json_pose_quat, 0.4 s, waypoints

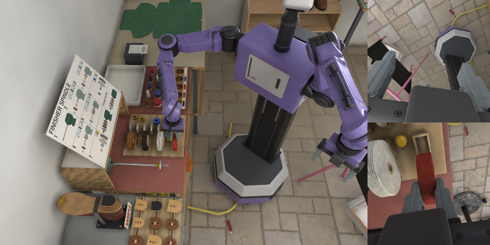R 513 -201 113, 5 4 -100, -64 77 0, 22. L 423 412 493, 0 0 -100, 0 -100 0, 94. Camera 1018 396 1347, -40 -42 -82, -69 73 -4
{"right": {"position": [0.513, -0.201, 0.113], "rotation": [0.032, -0.342, 0.939, 0.012], "gripper": 0.022}, "left": {"position": [0.423, 0.412, 0.493], "rotation": [0.000, -1.000, 0.000, 0.000], "gripper": 0.094}}

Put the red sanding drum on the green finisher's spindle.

{"right": {"position": [0.600, -0.109, 0.132], "rotation": [0.201, -0.335, 0.918, 0.075], "gripper": 0.009}, "left": {"position": [0.423, 0.413, 0.492]}}
